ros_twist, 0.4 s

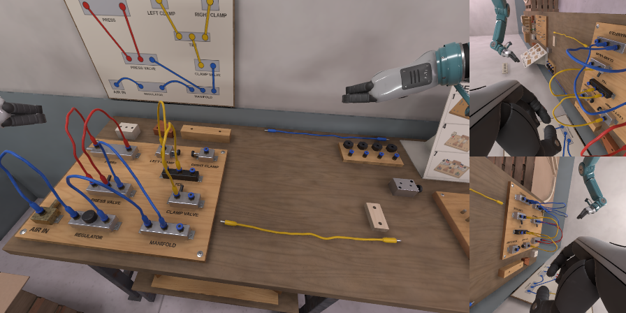R 526 -317 329, 75 15 -64, -19 98 0, 10, tips 18 29 107, 18 64 108, 7 43 74. L 527 318 334, 75 -15 -65, 20 98 0, 0, tips 18 -36 106, 18 -57 108, 6 -44 74. Base. Head -7 46. Camera 139 -11 584, 69 -9 -72, -13 -99 0

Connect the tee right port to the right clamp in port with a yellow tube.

right_twist: {linear: {x: -0.001, y: 0.001, z: 0.000}, angular: {x: 0.00, y: 0.01, z: 0.00}}
right_gripper: {position: 0.010}
right_thumb: {thumb_x: 0.000, thumb_y: 0.000, thumb_z: 0.000}
right_index: {index_x: 0.000, index_y: 0.000, index_z: 0.000}
right_middle: {middle_x: 0.000, middle_y: 0.000, middle_z: 0.000}
left_twist: {linear: {x: 0.000, y: 0.000, z: 0.000}, angular: {x: 0.00, y: 0.00, z: 0.00}}
left_gripper: {position: 0.000}
left_thumb: {thumb_x: 0.000, thumb_y: 0.000, thumb_z: 0.000}
left_index: {index_x: 0.000, index_y: 0.000, index_z: 0.000}
left_middle: {middle_x: 0.000, middle_y: 0.000, middle_z: 0.000}
cmd_vel: {linear: {x: -0.201, y: 0.070}, angular: {z: -0.308}}
head: {pan: 0.00, tilt: 0.00}
